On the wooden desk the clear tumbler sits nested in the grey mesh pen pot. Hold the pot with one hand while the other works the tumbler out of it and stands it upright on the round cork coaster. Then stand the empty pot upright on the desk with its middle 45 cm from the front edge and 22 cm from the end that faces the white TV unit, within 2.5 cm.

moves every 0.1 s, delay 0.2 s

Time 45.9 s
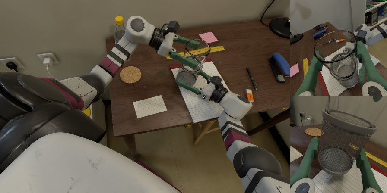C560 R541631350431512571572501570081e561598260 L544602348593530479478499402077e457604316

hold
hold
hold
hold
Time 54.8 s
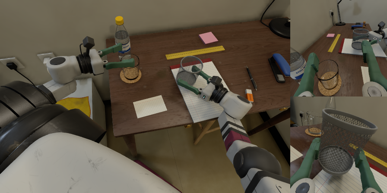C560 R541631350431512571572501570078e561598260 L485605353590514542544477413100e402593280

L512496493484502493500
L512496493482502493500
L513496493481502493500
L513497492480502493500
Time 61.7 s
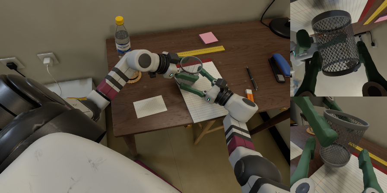C560 R545630346431512571572500569100e562603254 L544621349587545521476501597080e453614300

R520496479
R515497485
R509498491
hold
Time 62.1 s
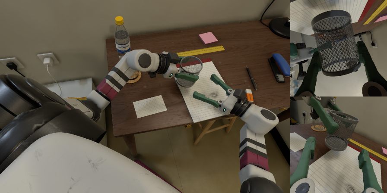C560 R555628335431512571572500569100e566609244 L544621349587545521476500597080e453614300

R500500499
hold
hold
L501499501504499497500
L501498502507498493500
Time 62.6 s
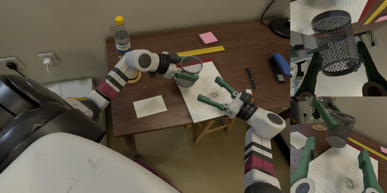C560 R558628332431512571572500570100e568609242 L544621349587545521476501597080e453614300

L501497502508497490500
L502495505508496489500
L502494509508494488500
L503493513507492487500
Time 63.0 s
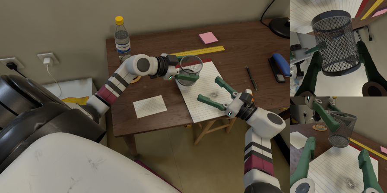C560 R558628332431512571572501570100e568609242 L544620349590535526474495596080e453616295

L503492517505490486500
L503491520503489486500
L503491522502490487500
L502491524502491488500
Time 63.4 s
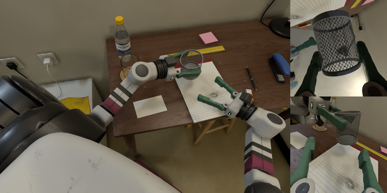C560 R558628332431512571572500570100e568609242 L545617356591512541460492591080e459619288

L501492524502491489500
L501493523502492490500
L500493521502492491500
L499493521503492492500
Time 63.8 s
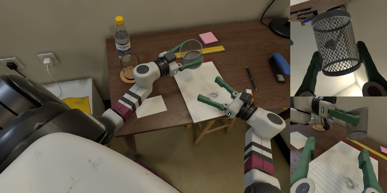C560 R558628332431512571572500570100e568609242 L546614367585495552448498585080e468618288

L498493520503493493500
L497494520503493493500
L496494519504492494500
L496493519505491494500
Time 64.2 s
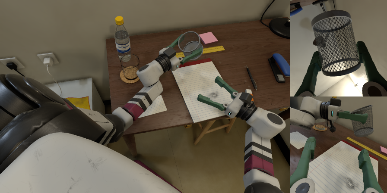C560 R558628332431512571572500570100e568609242 L545611376578484560439502579080e474617290

L495494518504490494500
L493494518504490495500
L491494518504489495500
L489494518504488496500
